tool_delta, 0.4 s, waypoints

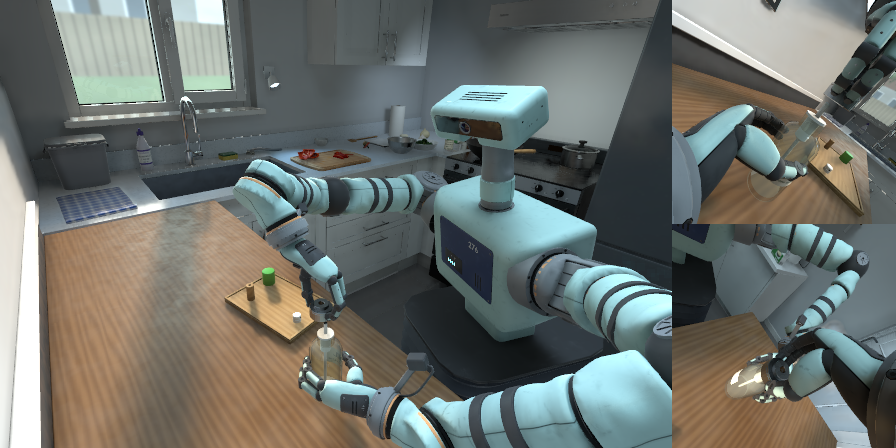R -17 351 450, 0 100 1, 81 0 -59, 29, tips 12 18 104, 20 60 105, 5 59 105. L -7 446 431, -28 17 95, 96 0 28, 48, tips 13 -9 104, 18 -69 105, 3 -70 106. Base. Camera 525, 1 42 91, 100 -2 0

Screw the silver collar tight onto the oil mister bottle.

R494513502500500495486t502523493i498488497m500489496 L499500501500499500485t500465490i499523495m500513498 B501500500
